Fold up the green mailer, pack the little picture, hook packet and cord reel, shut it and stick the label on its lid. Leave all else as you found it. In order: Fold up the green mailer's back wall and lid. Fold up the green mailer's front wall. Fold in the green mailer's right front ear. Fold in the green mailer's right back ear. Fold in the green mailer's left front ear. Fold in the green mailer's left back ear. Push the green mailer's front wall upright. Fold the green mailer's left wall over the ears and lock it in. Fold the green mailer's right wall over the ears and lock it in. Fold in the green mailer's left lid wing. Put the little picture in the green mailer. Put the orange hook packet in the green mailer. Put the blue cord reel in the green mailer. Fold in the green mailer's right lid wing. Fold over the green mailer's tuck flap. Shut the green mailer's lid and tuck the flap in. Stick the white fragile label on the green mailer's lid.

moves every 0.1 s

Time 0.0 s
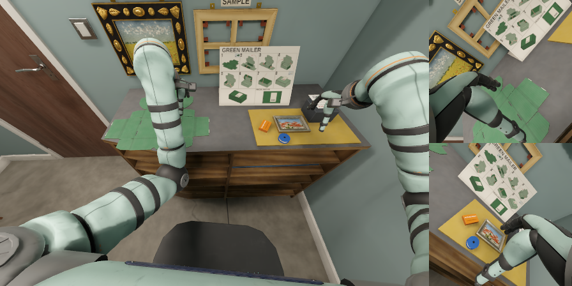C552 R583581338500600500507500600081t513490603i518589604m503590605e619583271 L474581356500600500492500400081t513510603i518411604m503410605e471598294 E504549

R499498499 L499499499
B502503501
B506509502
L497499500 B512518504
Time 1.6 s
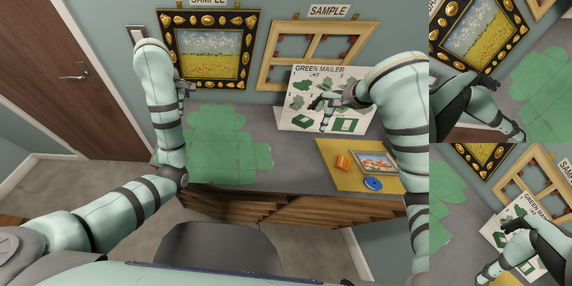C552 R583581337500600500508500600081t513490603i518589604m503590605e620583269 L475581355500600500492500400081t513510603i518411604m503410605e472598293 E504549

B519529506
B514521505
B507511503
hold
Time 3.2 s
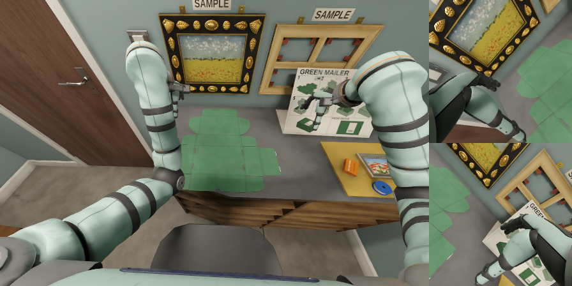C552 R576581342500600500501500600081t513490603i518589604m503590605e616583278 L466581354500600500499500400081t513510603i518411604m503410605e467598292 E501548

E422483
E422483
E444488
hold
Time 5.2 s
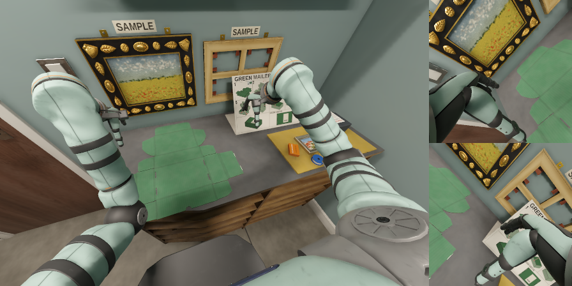C547 R537582359500600500469500595081t513490603i518589604m503590605e596584311 L430582335500600500531500405061t513511603i513411604m505463563e450599277 E482544

Ri498500500m500480498
Ri496500500m501457483
Ri495500500m502452463
Rm501468462
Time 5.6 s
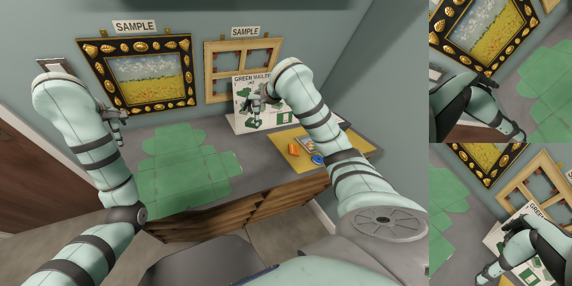C547 R537582359500600500469500595063t513490603i514589604m504542581e596584311 L430582335500600500531500405061t513511603i513411604m505463562e450599277 E482544

Rm501487475
hold
Rm500499495
R498499499 L499500499500501500500t500499500i500501500
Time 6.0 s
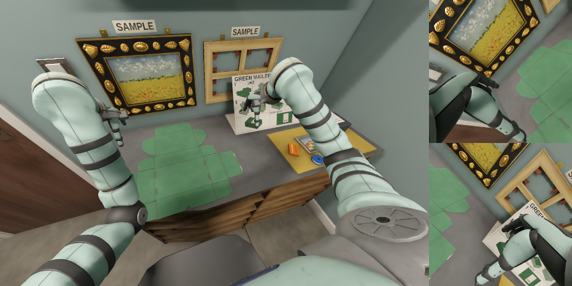C547 R537582359500600500469500595060t513490603i513587604m505536565e596584311 L430582335500600500531500405061t513511603i513411604m505463562e450599277 E482544

R481509501500496500500 L495513511502509500500t500493501i500507501e456511491
R460522504500491500500 L490531526504520500500t500490499i499511496e410515478
R447528506500488500500 L484544531504526498500t500487494i500515489e411508473
R444529506501487500500 L482547531504528497500t500487488i500513487
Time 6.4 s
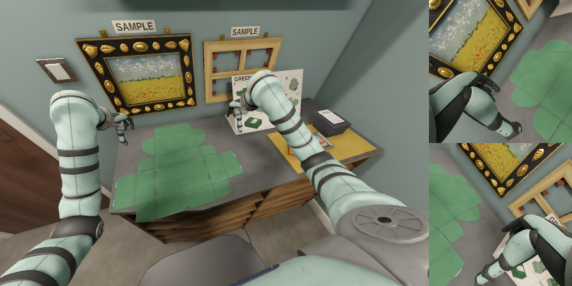C547 R520593362500600499456501590060t513490603i513587604m505536562e584592313 L426597347500600503501503400040t513498601i513427598m505463562e423603269 E482544

R447530506501487500500 L485545531506528498500t500489488i500508490
R450530506501487500500 L489543530506528499500t500496493
R450529506501487501500 L489544529506528499500t500497496
R449530506501488501500 L488545529506527498500t500497499i501503499
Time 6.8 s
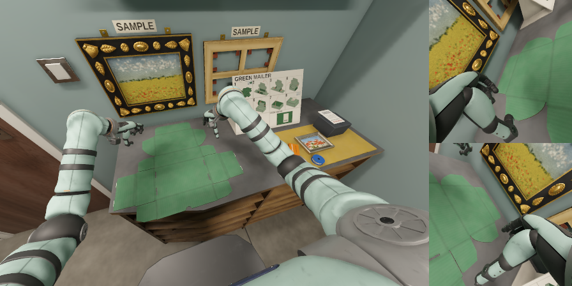C547 R497606365500600499440501580060t513490603i513587604m505536562e567599313 L420617360505599509460510409030t513490592i513432591m505463562e415601267 E482544

R448530506501488501500 L491549525505520499500t499501499i500501500
R448530507501487501500 L495552520503510500500t499499500i500502500
R448530507501487501500 L500543512502504500500t500500499i500499500
R450530507501488501500 L502528505i500499500
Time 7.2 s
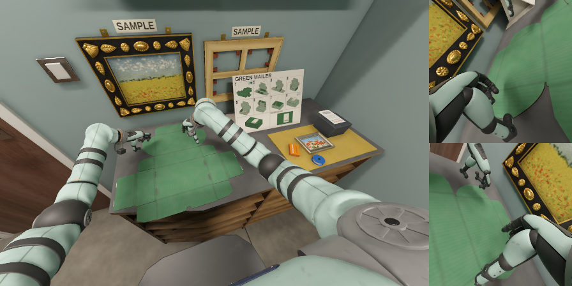C547 R474620368500600499426501567060t513490603i513587604m505536562e552599313 L419637368508599511447514416028t513489591i513433591m505463562e418595273 E482544

R457535509501490501500 L503514501
R464541512501493501500
R478535512
R492525510
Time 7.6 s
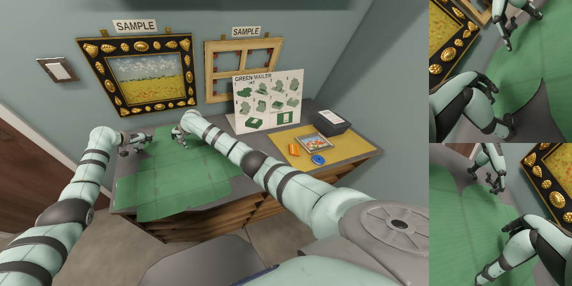C547 R461636373500600499420501561060t513490603i513587604m505536562e537595313 L420640369508599512447514416029t513489590i513433591m505463562e419595274 E482544

R499520506 L501498499
R501517502501500500500
R502511499
Ri501502499
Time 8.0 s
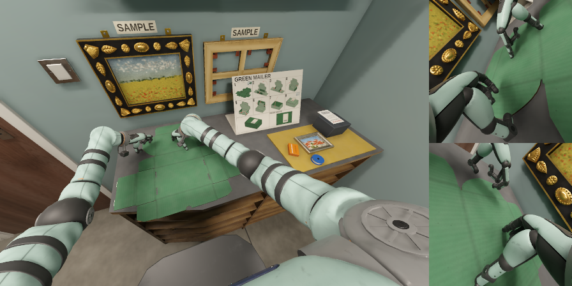C547 R460640376500600501420499560061t512488603i512588604m505536562e534594314 L419640369507599512447514416029t513489590i513433591m505463562e418595276 E482544

hold
Rt501502501
Ri502503499
Rt502503501
hold
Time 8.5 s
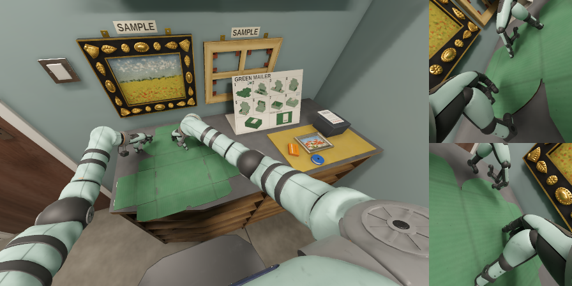C547 R460640376500600501420499561061t512488603i512587604m505536562e534594314 L419640370507599512447514416029t513489590i513433591m505463562e419594276 E482544

Rt502504501i502504499 L500497501
hold
hold
hold
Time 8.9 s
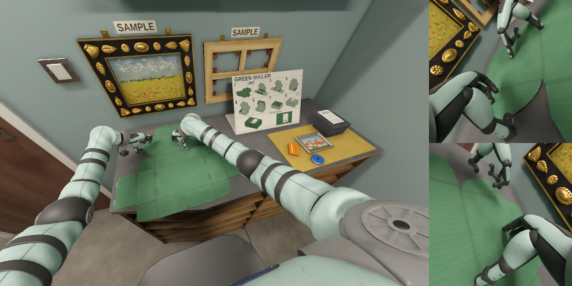C547 R460640376500600501420500560062t513488603i513589604m505536562e533593314 L419639370507599512447514416029t513489590i513433591m505463562e418594276 E482544

Rt501505502 L501507501
L502513501
L503509502
L504503505
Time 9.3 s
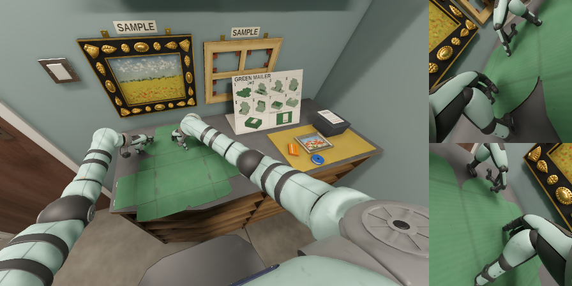C547 R460640376500600500420500561062t513489603i513590604m505536562e533593315 L420642370507599512448514416028t513489590i513433591m505463562e419593277 E482544

Rt501505501 L506502508
L507501509
Rt503505501i502500500 L507497508
L507490506t501498500
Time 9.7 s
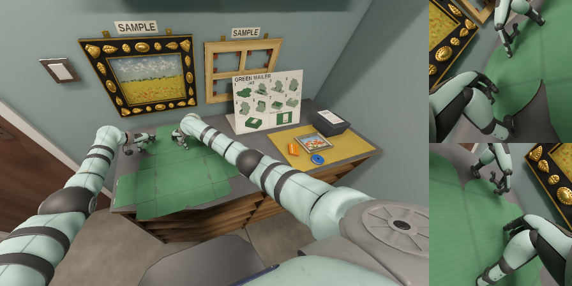C547 R460641376501600500420501561063t511488602i512592603m505536562e534593315 L421642373507599512447514416031t512491591i513433591m505463562e421589281 E482544

Ri502498501 L509484505t501497499
Rt504507502 L511482504t503496499
Rt505507502i503496502 L514482505t504495498
L514484504t502498499
